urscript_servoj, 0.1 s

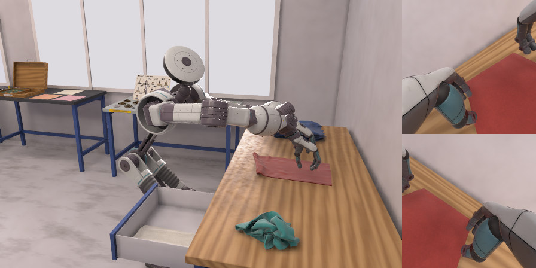R joints 138 30 -113 92 66 -54 67, 884 -39 888, 2 0 -100, 99 13 2, 40, tips 21 28 153, 29 88 154, 6 88 155. L joints 98 44 -57 103 43 -87 55, 837 202 886, 1 0 -100, -99 -13 -1, 40, tips 22 -27 153, 30 -88 155, 6 -88 155. Torso joints 322. Base. Camera 1018 -1728 1587, -38 87 -31, 92 40 0
servoj([2.4143, 0.5166, -1.9674, 1.6066, 1.1513, -0.9476, 1.1742]) # right
rq_move(169) # right
set_thumb([0.021, 0.028, 0.153]) # right
set_index([0.029, 0.088, 0.154]) # right
set_middle([0.006, 0.088, 0.155]) # right
servoj([1.7138, 0.7625, -0.9993, 1.8045, 0.7500, -1.5136, 0.9635]) # left
rq_move(169) # left
set_thumb([0.022, -0.027, 0.153]) # left
set_index([0.030, -0.088, 0.155]) # left
set_middle([0.006, -0.088, 0.155]) # left
set_torso([0.322])
set_base([0.000, 0.000, 0.0000])

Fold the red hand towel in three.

servoj([2.3777, 0.4728, -1.9612, 1.4994, 1.1557, -0.9156, 1.1341]) # right
servoj([1.7249, 0.7195, -1.0110, 1.6824, 0.7347, -1.4418, 0.9051]) # left
rq_move(170) # left
set_index([0.030, -0.087, 0.155]) # left
set_base([0.000, 0.000, 0.0003])
